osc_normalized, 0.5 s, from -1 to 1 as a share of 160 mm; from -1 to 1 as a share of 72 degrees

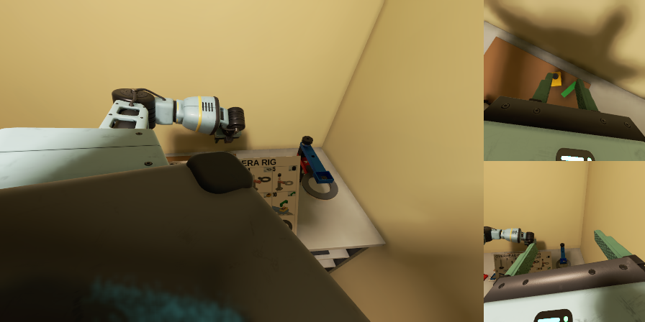R 379 -63 1371, 52 85 -7, 84 -50 20, 110. L 373 661 936, -4 60 -80, 96 -19 -19, 44. Base. Head 57 43. Camera 111 70 1400, 39 61 -69, 84 -54 0

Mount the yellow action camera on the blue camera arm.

[0.000, 0.000, 0.000, 0.000, 0.000, 0.000, -1.00, -0.131, 0.149, -0.262, 0.046, -0.141, 0.191, 0.21, 0.000, 0.000, 0.000, 0.000, 0.000]
